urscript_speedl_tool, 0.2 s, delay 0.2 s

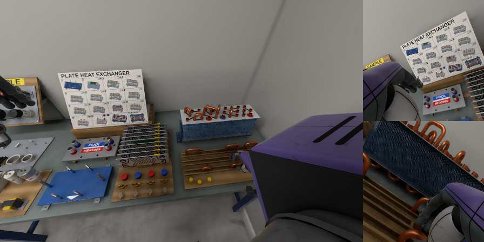R 268 566 294, -5 94 33, -12 -34 93, 21, tips 15 29 124, 23 65 125, 7 64 126, -10 41 66. L -322 165 179, 0 100 0, 45 0 -89, 96, tips 15 12 123, 21 -106 124, 4 -106 125, -13 -107 122. Base. Head -27 44. Camera 610, 0 70 72, 100 0 0

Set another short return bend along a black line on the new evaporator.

speedl(in_tool([0.000, 0.000, 0.000, 0.00, 0.00, 0.00]), a=5) # right
rq_move(232) # right
set_thumb([0.001, 0.009, 0.000]) # right
set_index([0.000, -0.014, 0.000]) # right
set_middle([0.000, -0.017, 0.000]) # right
set_ring([0.000, 0.000, 0.000]) # right
speedl(in_tool([0.000, 0.000, 0.000, 0.00, 0.00, 0.00]), a=5) # left
rq_move(0) # left
set_thumb([0.000, 0.000, 0.000]) # left
set_index([0.000, 0.000, 0.000]) # left
set_middle([0.000, 0.000, 0.000]) # left
set_ring([0.000, 0.000, 0.000]) # left
set_base([0.000, 0.000, 0.00])
set_head([0.00, 0.00])
